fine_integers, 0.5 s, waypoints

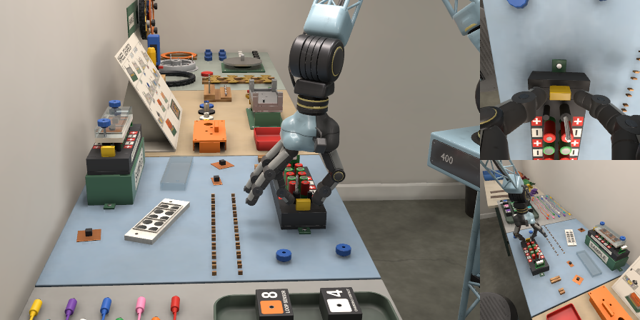R 490 -106 70, 4 -2 -100, 94 -35 5, 35, tips 0 -30 175, 30 108 169, 0 28 178, -30 108 169. Camera 1043 862 558, -37 -86 -35, -92 39 0
49025,-10594,7021,25469,17728,408,3475,0,-2976,17501,3034,10796,16895,0,2830,17750,-3034,10826,16936

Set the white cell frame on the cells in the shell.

54489,-13239,9846,26149,16829,346,3856,0,-3318,17573,3034,12407,15714,0,3126,17836,-3034,12346,15838
